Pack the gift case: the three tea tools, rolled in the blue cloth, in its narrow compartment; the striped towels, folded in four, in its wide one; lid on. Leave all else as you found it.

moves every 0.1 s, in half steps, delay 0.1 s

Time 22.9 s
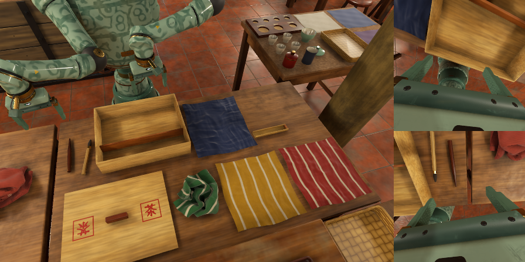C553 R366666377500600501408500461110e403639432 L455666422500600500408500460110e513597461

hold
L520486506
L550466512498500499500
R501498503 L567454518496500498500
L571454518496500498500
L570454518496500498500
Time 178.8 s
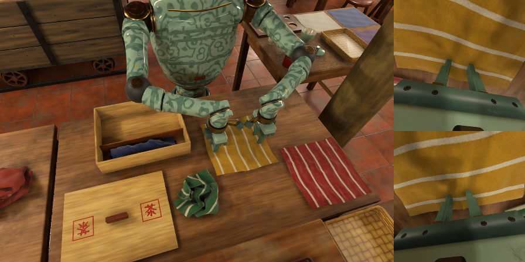C553 R520706378500600500526500403030e450642395 L567706389500600500474500596030e609643447

hold
R500504500500500500494 L502504501500500500494
hold
R500504500498500499494 L500504500500500500494
R500502500
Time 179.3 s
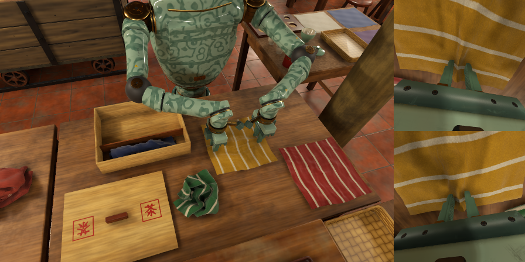C553 R520706378500600500527500404018e450642395 L568706389500600500474500596018e609643447

R500504500500500500494 L500506500500500500494
hold
R500504500500500500496 L502504501500500500496
hold
L502504501500500500497
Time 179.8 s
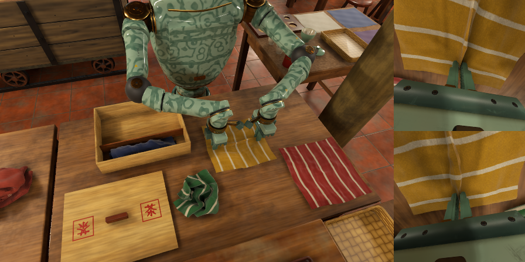C553 R520706379500600500527500404006e450642395 L568706389500600500474500596007e609643447

hold
R500502500500500500495
hold
R500504500 L499506502
hold
L501504503
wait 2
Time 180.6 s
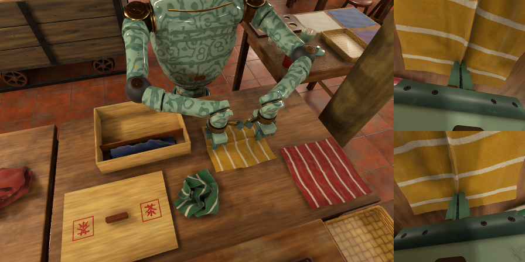C553 R520706378500600500527500404002e450642395 L568706389500600500474500596002e610643447

L500506500
hold
hold
hold
L502504501
hold
hold
hold
hold
L499506502
hold
hold
hold
L502504501
hold
hold
hold
L500506500
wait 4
L501504503
hold
hold
L500506500
hold
hold
hold
R500506500 L500504500
hold
R500504500
hold
L502506501
hold
hold
L500504500
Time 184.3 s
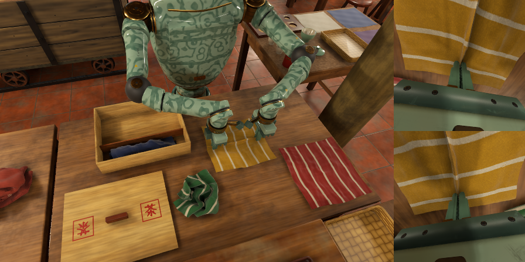C553 R520706379500600500527500404002e450642395 L568706389500600500474500596002e609643447

hold
hold
L499506502
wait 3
L500504500
hold
hold
L502506501
hold
hold
R500494500 L499496502
R500484500 L499486502
R500478500 L500478500
R499476502 L502476501
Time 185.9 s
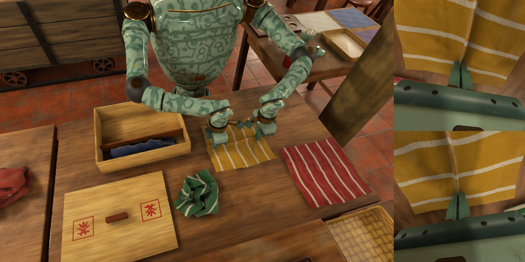C553 R520705378500600500527500404002e450641395 L567705389500600500474500596002e610643447

R499476502 L500478500
R500474500500502500500 L500476500
R500466500 L499466502
R499456502 L499456502
R499452502 L502452501
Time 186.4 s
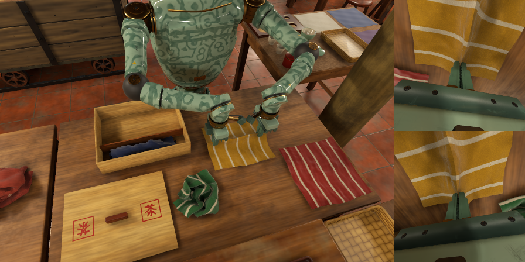C553 R520699378500600500526500403002e449637394 L568699389500600500474500596002e611638446

R499452502 L502454501
R499452502 L499454502
R499454502 L499452502
R500452500 L499452502
R500452500 L500452500
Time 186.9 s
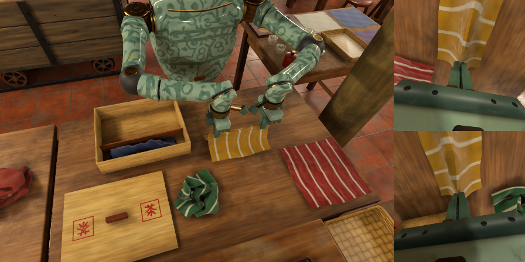C553 R520684378500600500526500403002e448628392 L568684389500600500474500596002e612630446

R499452502 L500452500
R499456502 L499456502
R499474502 L499474502
R502492501 L499492502
hold
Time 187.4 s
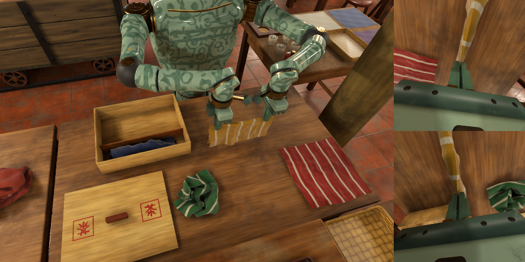C553 R520673379500600500526500403002e448621391 L568673389500600500474500596002e613623445

hold
hold
hold
R499500502
hold
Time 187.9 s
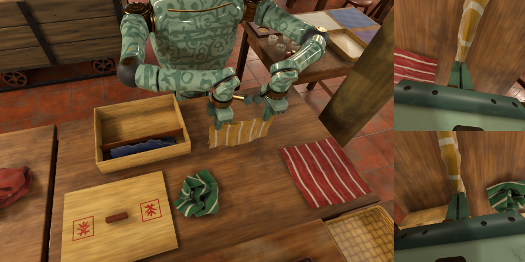C553 R520673378500600500526500403002e449621391 L568673389500600500474500596002e613623445

hold
hold
hold
hold
hold
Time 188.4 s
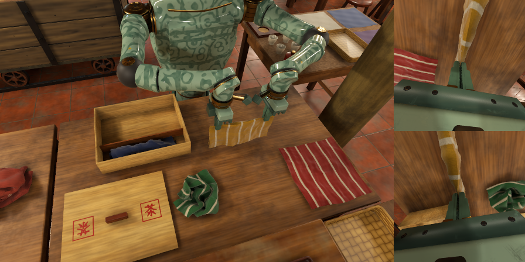C553 R520673378500600500526500403002e449621391 L568673389500600500474500596002e613623445

hold
hold
hold
hold
hold
R499508502496500498500 L499508502496498498500
